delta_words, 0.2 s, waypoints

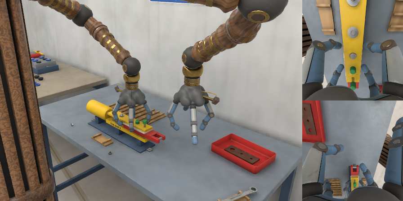R 152 535 1017, 0 100 1, -100 0 0, 79, tips 0 -50 179, 144 0 160, 0 49 179, -144 0 160. L -93 629 1237, -2 100 1, -1 -1 100, 98, tips 0 59 179, 59 0 179, 0 -59 178, -59 0 179. Base. Camera 735, 0 38 92, 100 0 0

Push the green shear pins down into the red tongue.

R right 0 open 1t500500500i503500497m500501500r497500498 L up 14 open 1t500500500i500499500m500500500r500500500 B500500500
